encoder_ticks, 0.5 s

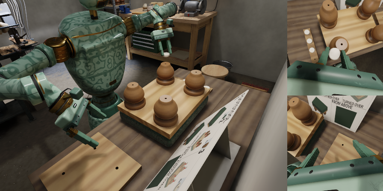R joints 89 76 -67 98 -100 76 -43, 575 -382 178, 47 40 -79, 65 -76 0, 110. L joints 127 59 -94 135 -119 86 26, 461 171 225, 46 -25 -85, -48 -87 -1, 36. Torso joints 230. Base. Camera 952 -550 568, -56 59 -58, 75 65 -7
3061,2911,1288,3158,906,2912,1560,110,3489,2720,976,3588,696,3023,2339,36,230,0,0,2048

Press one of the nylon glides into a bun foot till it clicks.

3061,2911,1288,3158,907,2912,1560,110,3479,2678,985,3593,681,3020,2380,26,230,0,0,2048
